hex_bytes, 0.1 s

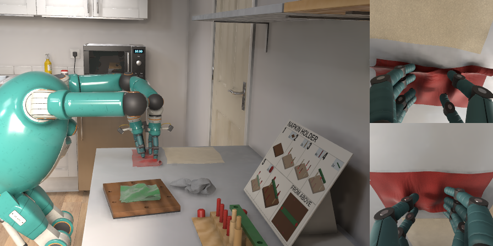R -174 533 1766, 21 98 4, -19 0 98, 50, tips 0 -34 146, 12 33 147, -12 33 147. L -121 542 1772, -1 100 1, 20 1 -98, 63, tips 0 41 145, 12 -40 147, -12 -40 147. Base. Camera 559, 1 22 98, 100 -3 0

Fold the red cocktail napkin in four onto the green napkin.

8008008008008008009AA800800800800800800800800800800800800800800800936800800800800800800800800800800800800
